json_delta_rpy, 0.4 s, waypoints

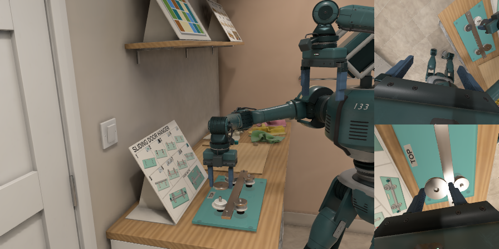R 562 -118 107, 0 1 -100, -74 67 1, 57. L 389 148 434, 0 0 -100, 0 -100 0, 110. Base. Camera 1065 803 570, -38 -90 -23, -92 40 -5

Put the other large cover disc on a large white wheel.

{"right": {"position": {"x": 16.1, "y": 20.1, "z": -18.4}, "rotation": {"roll": 0.0, "pitch": 0.2, "yaw": 0.1}, "grip": 0.42}, "left": {"position": {"x": -0.1, "y": 0.1, "z": 0.0}}, "base": {"forward": -0.1, "left": -0.1, "turn_left": 0.0}}
